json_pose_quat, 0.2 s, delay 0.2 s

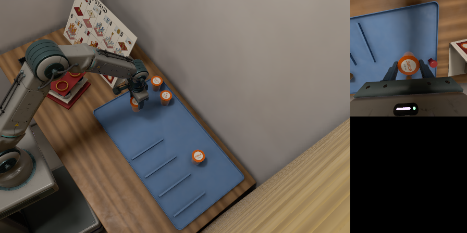R 604 42 133, 0 0 -100, -4 100 0, 56. Base. Camera 262 -564 1330, 33 34 -88, 85 -52 12
{"arm": {"position": [0.604, 0.042, 0.133], "rotation": [0.002, -0.020, 1.000, 0.001], "gripper": 0.056}, "base": [0.000, 0.000, 0.000]}

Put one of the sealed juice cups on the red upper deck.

{"arm": {"position": [0.533, 0.108, 0.164], "rotation": [0.000, -0.049, 0.999, 0.001], "gripper": 0.046}}
